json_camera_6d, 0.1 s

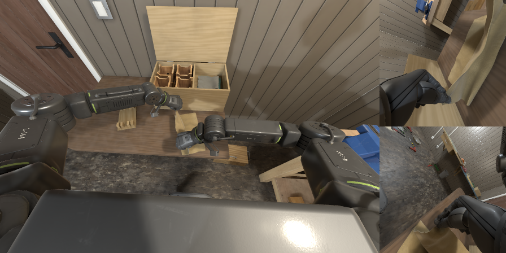R -26 90 565, -8 32 94, -98 17 -14, 0, tips 12 38 105, 21 38 104, 5 43 107, -9 36 47, -18 35 43. L -72 -95 681, -7 15 99, -100 3 -7, 0, tips 15 -33 106, 15 -43 105, 5 -35 104, -8 -36 47, -18 -35 43. Base. Head 3 57. Camera 610, 0 -54 -84
{"right": {"position": [-0.026, 0.090, 0.565], "rotation": [0.203, 0.932, -0.301, -0.976, 0.166, -0.143], "gripper": 0.000, "thumb": [0.012, 0.038, 0.105], "index": [0.021, 0.038, 0.104], "middle": [0.005, 0.043, 0.107], "ring": [-0.009, 0.036, 0.047], "little": [-0.018, 0.035, 0.043]}, "left": {"position": [-0.072, -0.095, 0.681], "rotation": [0.042, 0.989, -0.145, -0.997, 0.032, -0.072], "gripper": 0.000, "thumb": [0.015, -0.033, 0.106], "index": [0.015, -0.043, 0.105], "middle": [0.005, -0.035, 0.104], "ring": [-0.008, -0.036, 0.047], "little": [-0.018, -0.035, 0.043]}, "base": [0.000, 0.000, 0.000], "head": [0.051, 1.002]}

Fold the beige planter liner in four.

{"right": {"position": [-0.049, 0.094, 0.563], "rotation": [0.238, 0.925, -0.297, -0.971, 0.222, -0.088], "gripper": 0.000, "thumb": [0.015, 0.060, 0.096], "index": [0.016, 0.031, 0.101], "middle": [0.004, 0.032, 0.100], "ring": [-0.009, 0.036, 0.047], "little": [-0.018, 0.035, 0.043]}, "left": {"position": [-0.095, -0.091, 0.680], "rotation": [0.088, 0.983, -0.163, -0.996, 0.088, -0.007], "gripper": 0.000, "thumb": [0.015, -0.058, 0.097], "index": [0.016, -0.029, 0.100], "middle": [0.004, -0.029, 0.100], "ring": [-0.009, -0.036, 0.047], "little": [-0.018, -0.035, 0.043]}, "base": [0.000, 0.000, 0.000], "head": [0.051, 1.001]}
